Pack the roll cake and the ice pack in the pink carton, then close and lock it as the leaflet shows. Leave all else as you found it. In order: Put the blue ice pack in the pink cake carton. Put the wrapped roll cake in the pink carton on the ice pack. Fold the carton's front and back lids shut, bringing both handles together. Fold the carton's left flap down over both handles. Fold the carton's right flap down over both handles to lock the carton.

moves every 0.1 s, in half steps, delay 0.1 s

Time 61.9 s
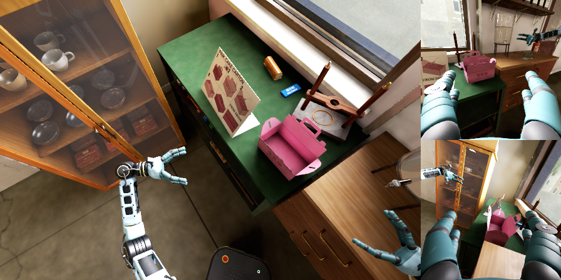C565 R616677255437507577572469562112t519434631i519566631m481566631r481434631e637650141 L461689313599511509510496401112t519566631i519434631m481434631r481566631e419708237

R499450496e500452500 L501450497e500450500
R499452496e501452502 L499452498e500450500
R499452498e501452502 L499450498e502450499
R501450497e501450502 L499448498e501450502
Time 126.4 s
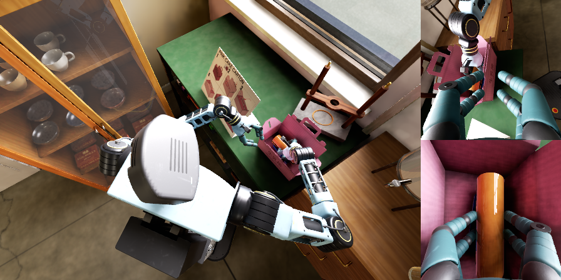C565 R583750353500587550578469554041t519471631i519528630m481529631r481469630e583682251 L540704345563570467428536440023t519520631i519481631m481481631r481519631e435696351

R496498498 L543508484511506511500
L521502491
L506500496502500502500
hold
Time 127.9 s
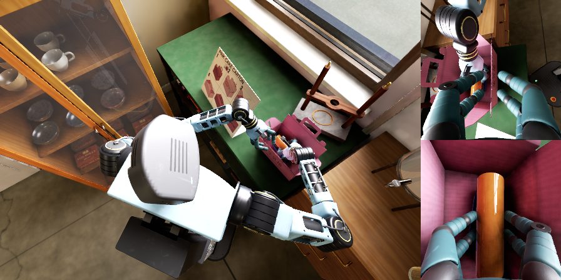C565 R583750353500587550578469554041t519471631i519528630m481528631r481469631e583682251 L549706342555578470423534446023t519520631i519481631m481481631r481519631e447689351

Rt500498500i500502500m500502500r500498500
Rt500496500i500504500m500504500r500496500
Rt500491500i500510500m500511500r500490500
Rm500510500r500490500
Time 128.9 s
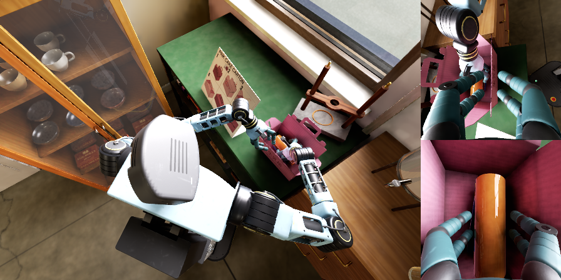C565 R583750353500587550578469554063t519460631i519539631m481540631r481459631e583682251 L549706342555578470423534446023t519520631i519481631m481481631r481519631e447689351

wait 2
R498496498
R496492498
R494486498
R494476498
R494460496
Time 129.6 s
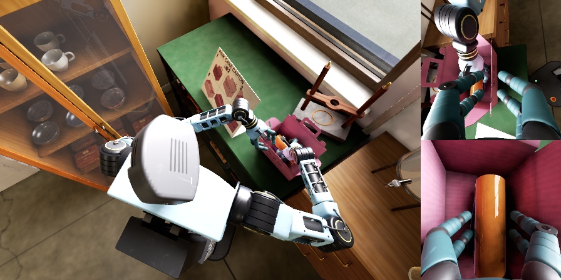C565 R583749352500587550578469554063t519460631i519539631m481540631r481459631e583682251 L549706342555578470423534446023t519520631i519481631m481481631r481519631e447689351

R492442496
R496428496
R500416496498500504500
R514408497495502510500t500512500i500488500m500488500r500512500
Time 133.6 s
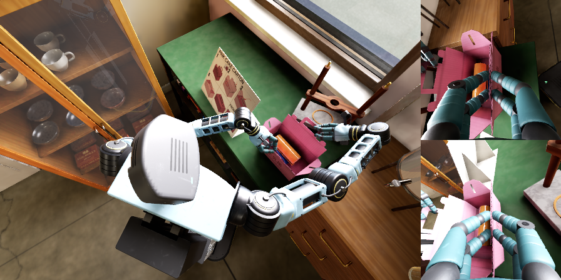C565 R609714359435564541574543551000t519495631i519509631m481509631r481495630e585672287 L555714340561575474425542448000t519506631i519492631m481494630r481508631e447691348

R463500474493498510500t500509496m500485493 L527502517509498488500t500493497i500513494m500510495e512484509
R456508470491498512500m500486493 L531508520509498486500
R452516467489496513500r500509496 L533516520509496486500t500494497r500487494
R452522467489494513500 L529524516509494488500
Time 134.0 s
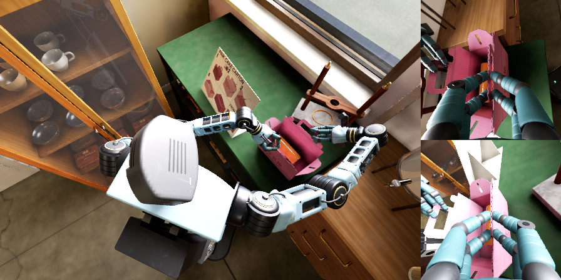C565 R603714354431562538571548551000t519495631i519508630m481509631r481495630e585677280 L559713343566572478429549450000t519504630i519491631m481494630r481508630e449689349

R454526469491492512500 L526530509508492492500e506500496
R455528472494490506500 L520534501504490496500e504500498
R454530469498488502500 L514534497502488498500i500513494r500491496e504498498
R454528467502486498500 L509534488498486504500
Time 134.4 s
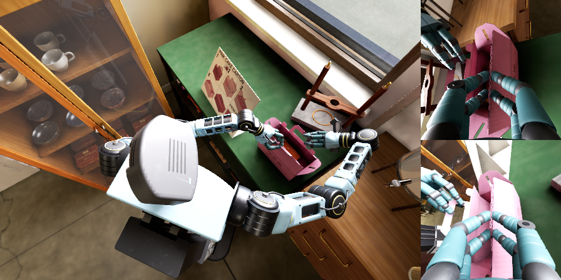C565 R596718350427559533567554551000t519495631i519508630m481508631r481495630e585680275 L564716346570569483434555449000t519506630i519493630m481491631r481505629e449689349

R452528467506484494500 L505532486494484508500r500494497
R456526468511484489500e500506454 L501532486489484511500
R461522472515484483500t500507497i500493497m500489496r500507497 L497528488487484513500
R471516476519488479500t500502499i500497499m500496499r500502499 L495522490487486513500
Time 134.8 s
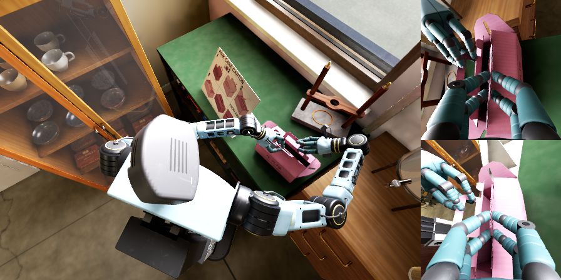C565 R588723344426561529564548560000t519495631i519508630m481509631r481495630e584683264 L565722345569572488437550441000t518507630i519493630m481490631r481504630e451690347

R481508481521490477500t500499500i500501500m500501500r500499500 L494516492489490511500
R495500484523494475500t500497500i500503500m500504500r500497500 Lm500515494
R507494486521496473500t500495500i500505500m500506500r500496500
R515490483520498471500t500483500i500516501m500515500r500484500 L496504496498498502500
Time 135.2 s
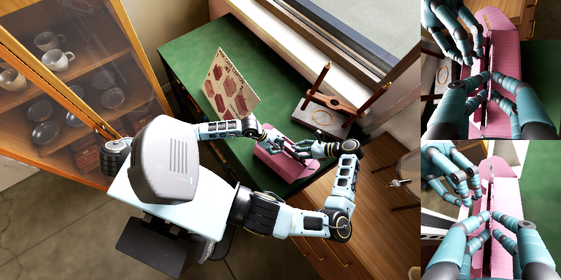C565 R586725341433567532565533569001t519492631i519509630m481510631r481493631e584681257 L565724344566575488438544435000t518507630i519493630m481491631r481504630e452689346

R519486479516498469500t500483499i500512500m500516499r500483499
R520488471512498467500t500490499i500508500m500515499r500488500
R516488469506498466500i500503500m500510499r500495500
R508492466504498470500t500489500i500514500m500514500r500487500
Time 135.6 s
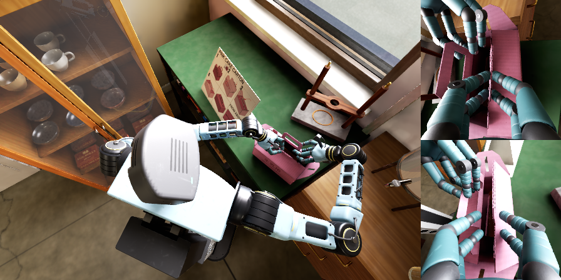C565 R590723337448576539569510572030t519476631i519522631m481528631r481477631e586674245 L565725344565575488438543434000t519507631i519493630m481491631r481505630e452689346

R498494470501498478500t500484500i500518500m500513500r500483500e500468462
R487498475501498486500i500515500m500509500e496484470
R479502483t500493500m500504500e493496480
R474506491e493504488
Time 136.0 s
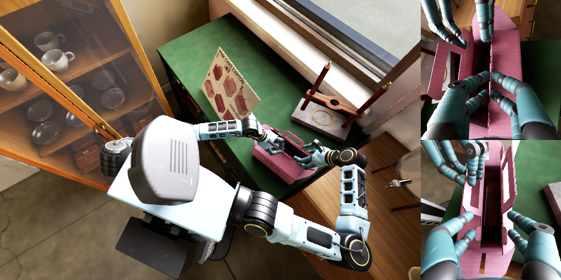C565 R590723332458582539569500573061t519461631i519538631m481540631r481462631e585670239 L565725344565575488438543434000t519507630i519493630m481492631r481506630e452690346

R474508497e496504496
R480508501e500502500
R484506503
hold
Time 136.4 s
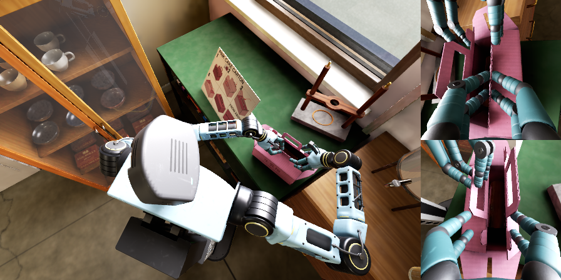C565 R587724332458582539569500573064t519460631i519540631m481541631r481460631e584671238 L565725344565575488438543434000t519507630i519493630m481492631r481506630e452689346

R494500502m500499501 Li500511495m500514493
hold
hold
Rm500498500
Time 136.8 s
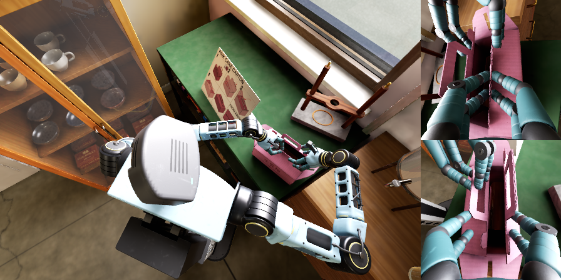C565 R586725333458582539569500573064t519460631i519540631m481541631r481460631e585670239 L565725344565575488438543434000t519507630i519493630m481492631r481506630e452690346

Rt500505500i500495500m500499500r500505500 L496502498498500502500t500494498i500508496m500511495r500494498
Rm500501500 L496500498t500498499i500503498m500504498r500498499
Rt499500500i500495500m500501500r500505500 L496500500496502504500t500501500i500499500m500499500r500501500
R496500498500502500500t500498500i500495500r500505500 L496496504492502508500t500504500i500497500m500497500r500503500
Ri500495500r500505500 L494490508487504511500t500501500i500501500m500500499r500501500
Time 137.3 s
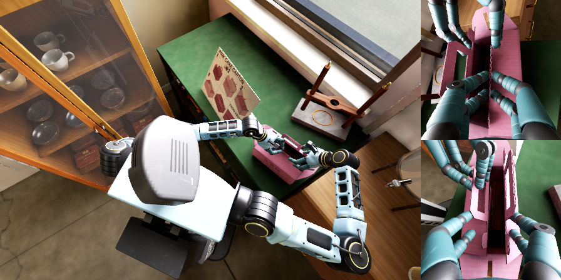C565 R586725333458582539569500573058t519462631i519536631m481541631r481464631e585671239 L565725344564575487437542434000t519507631i519491631m481490631r481506630e453689346

Ri500495500r500505500 L487482511485502515500t500502500i500499500m500499500r500503500
R496500498500502500500i500501500r500505500 L481472515485502515500t500509500i500491500m500492500r500510500
Rr500505500 L471462522485500513500t500512500i500488500m500489500r500516500
R496500498t500503500i500495500m500495500 L462456532487500509500t500510500i500490500r500512500
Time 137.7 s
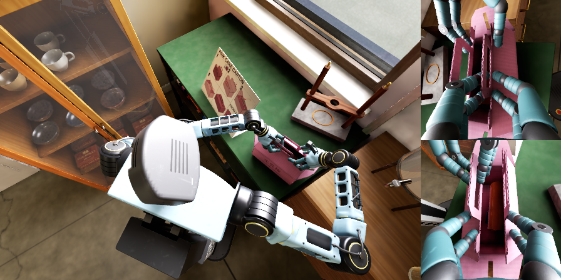C565 R586725333458582540570501572057t519460631i519533631m481542631r481469631e584671238 L563721346557579478433529432012t519514631i519486631m481486631r481513630e455684348

R496502500500502498500t500507500i500490499m500490500r500508499 L456456542488494503500
R496506500 L451462549488488499500t500496500i500504500m500504500r500497500
R496508500t500506499i500490498m500490499r500509498 L451472551484478495500t500496500i500504500m500504500r500497500
R496510498t500506499i500492498m500491498r500509498 L449484553480470491500t500496500i500504500m500504500r500497500e445530513
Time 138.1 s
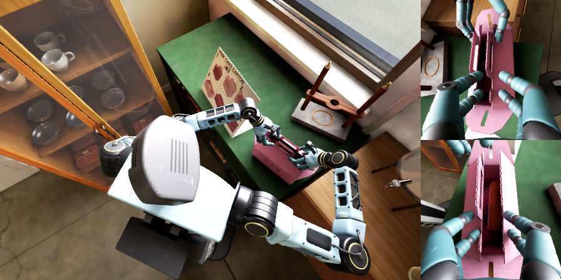C565 R586726333459582540570500571043t519466631i519526630m481536631r481474631e584671238 L555714354556579475436523427021t519519631i519481631m481481631r481520630e449685354

R496512498t500506500i500493499m500491499r500509499 L449494551479466489500t500496500i500504500m500504500r500497500e442538505
R496512498t500505500i500494500m500491499r500508499 L451502549477464489500t500496500i500504500m500504500
R498512498t500504500i500495500m500491499r500508499 L453508546477464489500t500496500i500504500m500504500r500497500
R498514498t500504500i500495500m500491499r500508499 L458514544477464489500t500496500i500504500m500504500r500497500
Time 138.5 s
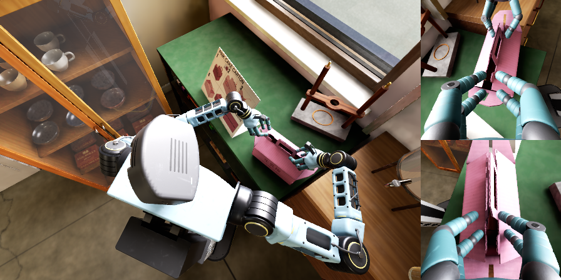C565 R586728333459582540570500571029t519473630i519518629m481531631r481480630e584671238 L548713362565572477452516414013t519514631i519485631m481485631r481517630e440690354

R498516498 L462518538479464489500t500496500i500504500m500504500r500497500
R498516498t500504499i500495499m500491499r500508498 L470524530478466491500r500497501
R498518498t500505499i500494499m500490499r500509498 L479530521482472491500t500499500m500502499r500499500
R498518498t500506499i500494498m500489498r500510497 L487536511486480493500t500496498i500507497m500507497r500494498
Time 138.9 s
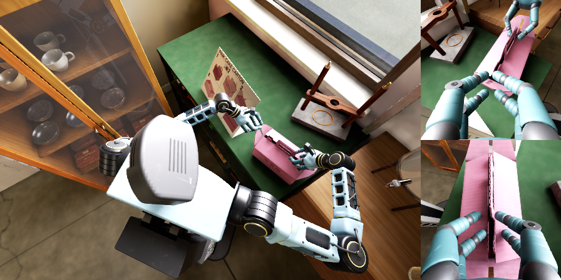C565 R586730333460582540570500571020t519477630i519513629m481526630r481484630e584672239 L542716370574565483473506404004t519510631i519490631m481490631r481514630e431696352

R496518496t500506499i500493498m500488497r500510497 L494534504492488496500t500500501i500501500m500501500r500499500
R496518496t500505499i500493498m500488497r500510497 L498528500496492498500t500498499i500504498m500504499r500495499
R496516496t500504499m500488497r500510497 L500518498t500495498i500508497m500507497r500492497
R498514498t500503500i500495499r500510497 Lt500501500i500498501m500498501r500499501
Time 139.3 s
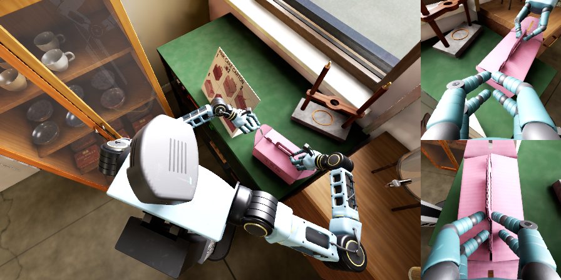C565 R586733333460582540570500571006t519485629i519506628m481519629r481490629e584673239 L540722371578562487483500401000t519508630i519493630m481494629r481510630e428700349

R498512498500500502500t500503500i500495498m500491498r500510497 Lt500502501m500496502r500501502
R498510498t500503500i500494498m500492499r500511497 Lt500502501
Rm500492498r500511496 Li500498501
Ri500493498m500494499
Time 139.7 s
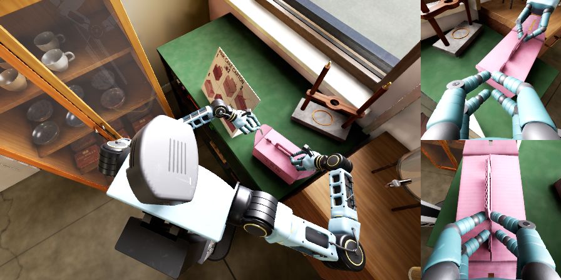C565 R586734333459582540570500571002t519488629i519506628m481513628r481491630e584674240 L541723371578561487483500401002t519509631i519491631m481491631r481510631e428700349

Rt500502499i500493497m500497500
Ri500492497m500500501
hold
hold
Ri500493496r500510496
Rm500501501
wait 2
R498502500500500500500 L502500496
R498502500500500502500 L507502490
